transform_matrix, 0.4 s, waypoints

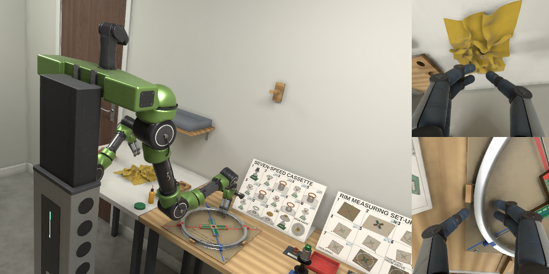R 626 -284 25, 0 0 -100, -98 -22 0, 44, tips 0 -29 145, 12 33 147, -12 32 147. L 543 341 153, 36 -11 -93, 31 95 0, 18, tips 0 18 145, 12 -17 147, -12 -17 147. Base. Camera -751 -993 914, 79 52 -31, 59 -80 16
right matrix: 0.218 -0.976 -0.002 0.626 -0.976 -0.218 -0.002 -0.284 0.001 0.003 -1.000 0.025; gripper: 0.044; thumb: 0.000 -0.029 0.145; index: 0.012 0.033 0.147; middle: -0.012 0.032 0.147
left matrix: -0.881 0.308 0.360 0.543 0.286 0.951 -0.114 0.341 -0.377 0.003 -0.926 0.153; gripper: 0.018; thumb: 0.000 0.018 0.145; index: 0.012 -0.017 0.147; middle: -0.012 -0.017 0.147
base: 0.000 0.000 0.000

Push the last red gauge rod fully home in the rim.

right matrix: 0.190 -0.982 -0.019 0.611 -0.982 -0.190 -0.010 -0.305 0.006 0.021 -1.000 0.073; gripper: 0.045; thumb: 0.000 -0.034 0.147; index: 0.012 0.037 0.148; middle: -0.012 0.036 0.148
left matrix: -0.881 0.308 0.360 0.543 0.286 0.951 -0.113 0.341 -0.377 0.003 -0.926 0.153; index: 0.012 -0.016 0.147; middle: -0.012 -0.017 0.146
